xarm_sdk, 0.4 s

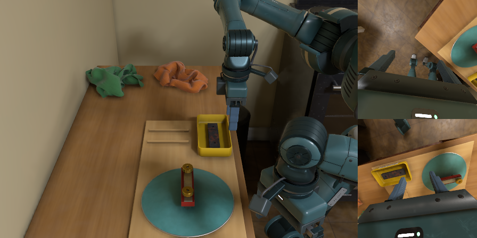R 388 -186 187, 1 0 -100, 47 88 0, 61. L 514 174 193, 0 0 -100, 0 -100 0, 110. Base. Camera 874 495 752, -36 -74 -57, -90 44 -1
right.set_servo_cartesian([387.7, -185.9, 187.0, 179.9, 0.4, 151.8])
right.set_gripper_position(469)
left.set_servo_cartesian([513.6, 174.3, 192.9, 180.0, 0.0, 0.0])
left.set_gripper_position(850)
base.move(0.0, 0.0, 0.0)

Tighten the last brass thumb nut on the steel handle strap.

finish()
